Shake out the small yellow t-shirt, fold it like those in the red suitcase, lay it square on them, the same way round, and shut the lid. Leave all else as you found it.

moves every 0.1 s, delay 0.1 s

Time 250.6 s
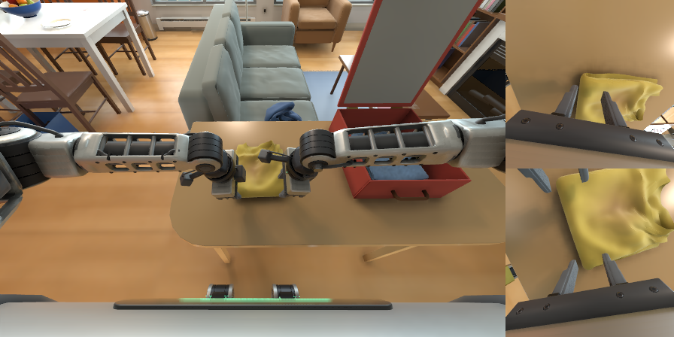C555 R519620317484597520500480598046e595547291 L487620315521596520500480598044e405556291 E500554

R499512503 L500512501
R500512502 L500512502
R500512502501500500500 L501512502
R500507502 L500508501
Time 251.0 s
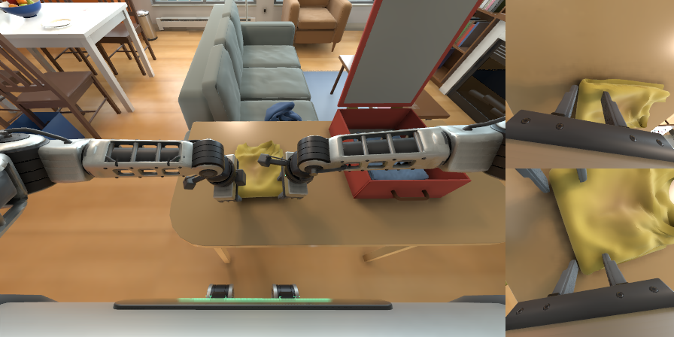C555 R519625318484597520500480598046e594550291 L487625316521596520500480598044e406559291 E500554

hold
R500500500
hold
hold
hold
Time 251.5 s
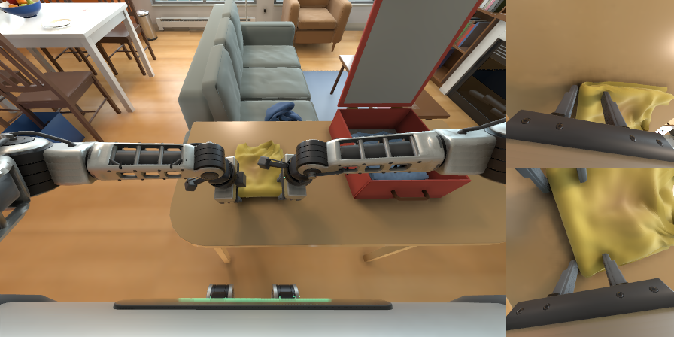C555 R519626318484597521500479598046e594550291 L487627316521596520500480598044e406559290 E500554

R500501500 L501501500
L501502500
R500502501 L501502500
L500502500
L500502501
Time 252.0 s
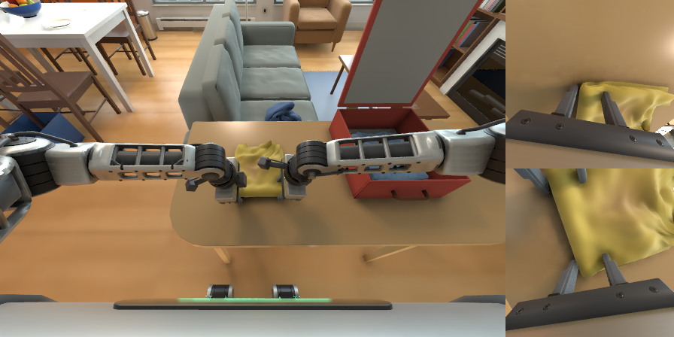C555 R519627318484597521500479598046e594551291 L487627316521596520500480598044e407559290 E500554

R499501500 L500502501
hold
hold
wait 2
R500500501500500500492 L500502501501500499494
